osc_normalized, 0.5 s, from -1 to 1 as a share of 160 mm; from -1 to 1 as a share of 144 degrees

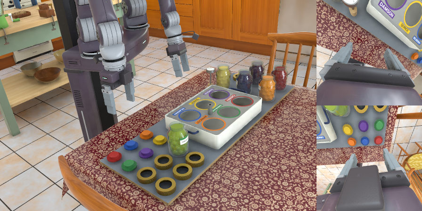R 319 -469 207, -1 0 -100, -22 -98 0, 80. L 368 -23 131, 24 -16 -96, 2 -98 17, 94. Base. Camera 796 -1200 660, -38 79 -48, 92 38 -10

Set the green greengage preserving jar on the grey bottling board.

[0.320, 0.100, -0.080, -0.002, 0.001, -0.028, -0.62, 0.084, -0.004, -0.139, -0.076, -0.189, -0.066, -1.00, 0.000, 0.000, 0.000]
